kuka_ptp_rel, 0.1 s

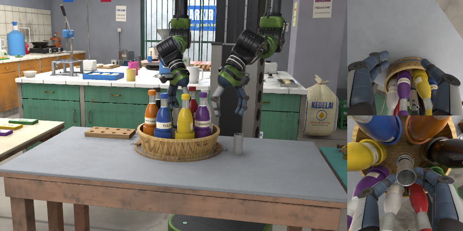R joints -22 -5 96 31 -65 126, 427 -26 923, -1 0 -100, -36 -93 0, 35, tips 0 -26 145, 12 26 146, -12 26 147. L joints 6 -1 96 27 -66 135, 516 219 953, 0 0 -100, 82 -57 0, 67, tips 0 43 145, 12 -42 147, -12 -42 147. Torso joints 816. Base. Camera 1627 663 1210, -84 -50 -23, -51 86 1

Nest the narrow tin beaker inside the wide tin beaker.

R: PTP_REL {A1 0.05, A2 0.41, A3 -1.87, A4 0.35, A5 0.95, A6 -0.69}
R: GRIP(19.9)
L: GRIP(67.5)
